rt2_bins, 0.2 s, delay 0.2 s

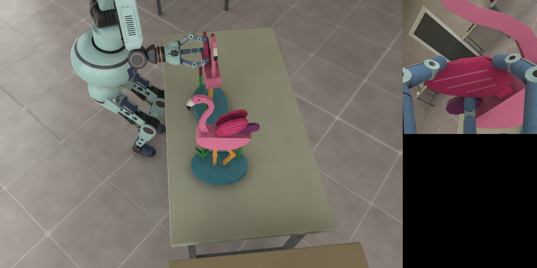R 439 -145 339, 91 41 -1, 8 -19 -98, 71, tips 0 -43 146, 38 19 146, -39 22 146. Base. Camera 695 -1052 1201, -16 52 -84, 96 27 -1

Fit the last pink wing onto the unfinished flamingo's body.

0 128 129 125 127 127 128 154 128 128 128 128 128 128 128 128 128 128 128 128
